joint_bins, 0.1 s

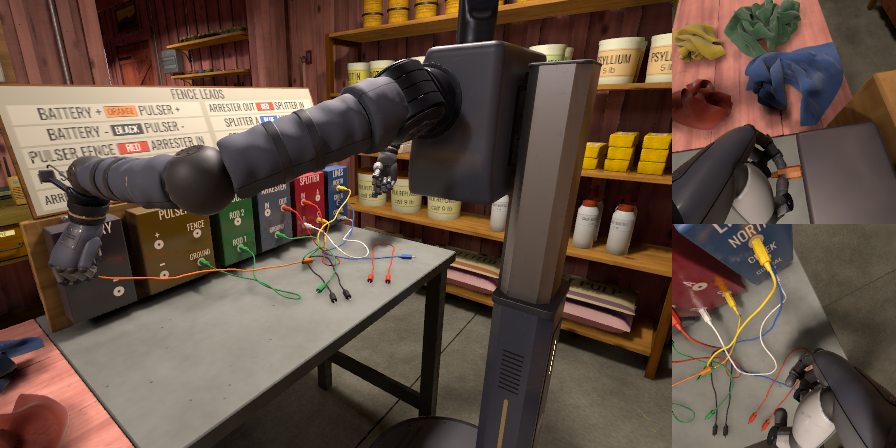R joints 80 70 -94 117 -79 63 -72, 405 -189 195, -27 83 -48, 29 -41 -86, 16, tips 17 25 106, 17 69 108, 7 43 74, -10 41 66, -22 39 59. L joints 53 61 -51 64 -121 75 -66, 590 570 140, 42 -35 -84, 23 -85 47, 1, tips 14 -35 106, 19 -56 108, 7 -45 63, -10 -43 56, -22 -42 51. Torso joints 782. Base. Camera -257 782 471, 61 -73 -31, -77 -64 -2

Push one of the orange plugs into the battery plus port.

128 128 128 128 128 128 128 45 128 128 128 128 128 128 128 128 128 128 128 128 128 128 128 128 128 128 128 128 128 128 0 128 128 128 128 128 128 128 128 128 128 128 128 128 128 128 128 128 128 128
